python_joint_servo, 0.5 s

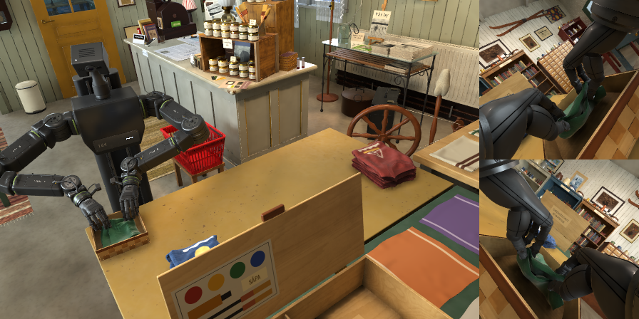R joints 70 60 -93 126 2 -47 85, 525 -134 55, 45 21 -87, 83 27 49, 1, tips 17 32 104, 19 48 107, 5 44 105, -9 34 99, -24 40 92. L joints 86 21 -110 115 8 -71 103, 518 -58 55, 45 -19 -87, -83 28 -48, 4, tips 16 -33 104, 18 -49 107, 4 -50 106, -10 -39 103, -23 -41 92. Torso joints 625. Base. Camera 1647 -76 888, -79 34 -52, 43 90 -8
right.servo_j([1.222, 1.052, -1.623, 2.205, 0.041, -0.817, 1.485])
right.gripper.move(0.001)
right.move_thumb(0.017, 0.032, 0.104)
right.move_index(0.019, 0.048, 0.107)
right.move_middle(0.005, 0.044, 0.105)
right.move_ring(-0.009, 0.034, 0.099)
right.move_little(-0.024, 0.040, 0.092)
left.servo_j([1.508, 0.358, -1.915, 2.006, 0.133, -1.237, 1.800])
left.gripper.move(0.004)
left.move_thumb(0.016, -0.033, 0.104)
left.move_index(0.018, -0.049, 0.107)
left.move_middle(0.004, -0.050, 0.106)
left.move_ring(-0.010, -0.039, 0.103)
left.move_little(-0.023, -0.041, 0.092)
torso.move(0.625)
base.move(0.000, 0.000, 0.000)

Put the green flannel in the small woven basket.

right.servo_j([1.206, 1.058, -1.618, 2.212, 0.012, -0.817, 1.500])
right.gripper.move(0.000)
right.move_thumb(0.017, 0.058, 0.090)
right.move_index(0.016, 0.030, 0.099)
right.move_middle(0.004, 0.041, 0.102)
right.move_ring(-0.010, 0.041, 0.101)
right.move_little(-0.025, 0.046, 0.092)
left.servo_j([1.501, 0.356, -1.919, 2.012, 0.116, -1.251, 1.804])
left.gripper.move(0.000)
left.move_thumb(0.016, -0.058, 0.090)
left.move_index(0.016, -0.030, 0.099)
left.move_middle(0.004, -0.044, 0.102)
left.move_ring(-0.010, -0.044, 0.103)
left.move_little(-0.025, -0.046, 0.093)
